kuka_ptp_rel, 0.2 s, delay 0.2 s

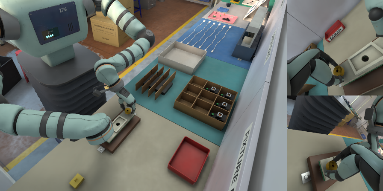R joints 66 38 -64 69 140 -99 -64, 477 -113 70, 0 0 -100, -66 76 0, 15, tips 14 20 105, 12 59 106, 5 37 55. L joints 64 26 -72 103 69 -123 145, 459 26 71, 0 0 -100, -95 -32 0, 16, tips 10 -20 104, 13 -60 106, 6 -36 57. Torso joints 275. Base. Camera 817 -309 657, -45 55 -71, 75 66 3

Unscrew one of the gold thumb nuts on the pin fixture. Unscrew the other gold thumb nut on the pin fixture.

R: PTP_REL {A1 -0.06, A2 -0.03, A3 -0.02, A4 -0.03, A5 -0.05, A6 0.05, A7 -0.07}
R: GRIP(20.7)
R: SET_index({index_x -0.1, index_y -1.3, index_z 0.0})
R: SET_middle({middle_x 0.0, middle_y -0.1, middle_z 4.3})
L: PTP_REL {A1 0.42, A2 0.15, A3 -0.65, A4 0.01, A5 0.12, A6 0.48, A7 0.32}
L: GRIP(21.5)
L: SET_thumb({thumb_x 0.4, thumb_y -1.5, thumb_z 0.1})
L: SET_middle({middle_x -1.0, middle_y 0.1, middle_z 1.7})
